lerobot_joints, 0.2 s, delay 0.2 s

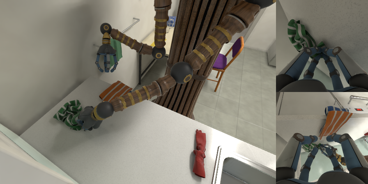R joints 83 -10 -27 128 40 -115 -97, 443 -415 1047, 51 38 -77, 34 73 59, 48, tips 0 -34 179, 34 0 179, 0 34 179, -34 0 179. L joints -26 41 -5 43 35 -55 -24, 797 -272 945, 22 -62 -75, -69 45 -57, 9, tips 0 13 179, 13 0 180, 0 -16 179, -13 0 180. Torso joints 576. Camera 936 250 1701, -53 -40 -75, -61 79 0
{"right_j1.pos": 82.7, "right_j2.pos": -10.3, "right_j3.pos": -26.6, "right_j4.pos": 127.6, "right_j5.pos": 39.5, "right_j6.pos": -114.7, "right_j7.pos": -97.1, "right_grip.pos": 25, "right_thumb_x.pos": 0.0, "right_thumb_y.pos": -33.9, "right_thumb_z.pos": 179.0, "right_index_x.pos": 34.0, "right_index_y.pos": 0.0, "right_index_z.pos": 178.7, "right_middle_x.pos": -0.3, "right_middle_y.pos": 33.8, "right_middle_z.pos": 178.8, "right_ring_x.pos": -34.3, "right_ring_y.pos": 0.0, "right_ring_z.pos": 179.0, "left_j1.pos": -25.5, "left_j2.pos": 41.4, "left_j3.pos": -4.6, "left_j4.pos": 42.5, "left_j5.pos": 35.1, "left_j6.pos": -55.2, "left_j7.pos": -24.0, "left_grip.pos": 5, "left_thumb_x.pos": 0.0, "left_thumb_y.pos": 12.6, "left_thumb_z.pos": 179.3, "left_index_x.pos": 13.1, "left_index_y.pos": 0.1, "left_index_z.pos": 179.6, "left_middle_x.pos": 0.2, "left_middle_y.pos": -16.1, "left_middle_z.pos": 179.3, "left_ring_x.pos": -13.4, "left_ring_y.pos": 0.0, "left_ring_z.pos": 179.8, "t1.pos": 576.3}

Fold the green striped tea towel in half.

{"right_j1.pos": 82.7, "right_j2.pos": -10.3, "right_j3.pos": -26.6, "right_j4.pos": 127.6, "right_j5.pos": 39.5, "right_j6.pos": -114.7, "right_j7.pos": -97.1, "right_grip.pos": 25, "right_thumb_x.pos": 0.0, "right_thumb_y.pos": -33.7, "right_thumb_z.pos": 178.9, "right_index_x.pos": 33.8, "right_index_y.pos": 0.0, "right_index_z.pos": 178.7, "right_middle_x.pos": -0.5, "right_middle_y.pos": 33.8, "right_middle_z.pos": 178.7, "right_ring_x.pos": -34.2, "right_ring_y.pos": 0.1, "right_ring_z.pos": 179.0, "left_j1.pos": -25.7, "left_j2.pos": 41.6, "left_j3.pos": -4.6, "left_j4.pos": 42.0, "left_j5.pos": 35.2, "left_j6.pos": -54.9, "left_j7.pos": -23.9, "left_grip.pos": 0, "left_thumb_x.pos": 0.0, "left_thumb_y.pos": 4.5, "left_thumb_z.pos": 178.9, "left_index_x.pos": 2.6, "left_index_y.pos": 0.3, "left_index_z.pos": 180.6, "left_middle_x.pos": -0.3, "left_middle_y.pos": -7.7, "left_middle_z.pos": 179.2, "left_ring_x.pos": -2.1, "left_ring_y.pos": 0.0, "left_ring_z.pos": 180.6, "t1.pos": 576.2}
